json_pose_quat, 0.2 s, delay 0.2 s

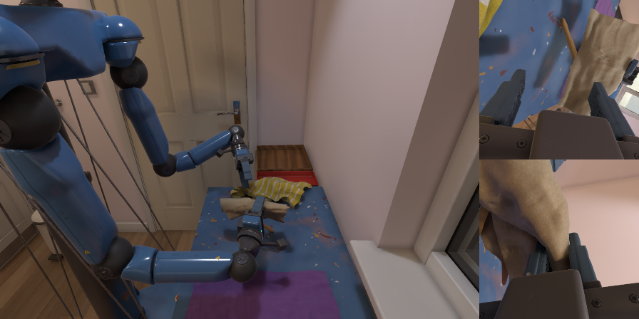R 501 26 984, 23 97 12, -8 -10 99, 26. L 449 204 950, 21 -79 -58, 16 -56 82, 80. Base. Camera 494 -612 1504, -7 87 -48, 100 6 -5
{"right": {"position": [0.501, 0.026, 0.984], "rotation": [0.108, 0.059, 0.662, 0.740], "gripper": 0.026}, "left": {"position": [0.449, 0.204, 0.950], "rotation": [0.455, 0.880, 0.119, 0.060], "gripper": 0.080}, "base": [0.000, 0.000, 0.000]}

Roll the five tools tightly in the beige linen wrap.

{"right": {"position": [0.477, 0.015, 0.965], "rotation": [0.030, 0.032, 0.693, 0.720], "gripper": 0.024}}
